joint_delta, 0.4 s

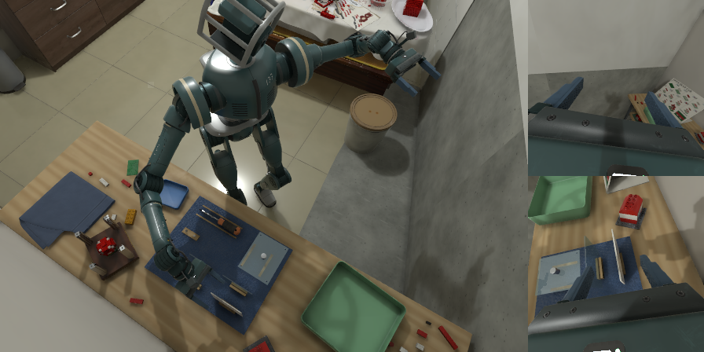R joints 36 51 -19 71 -101 62 -38, 610 -428 149, 62 35 -70, 49 -87 0, 82. L joints -14 77 57 128 56 -64 -143, 441 451 523, 98 16 -13, 16 -99 1, 110. Torso joints 410. Base. Camera 858 -383 1308, -42 24 -88, 49 87 1

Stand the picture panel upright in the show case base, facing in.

R517475487465490489484460 L500501500500500500500500 B500500500
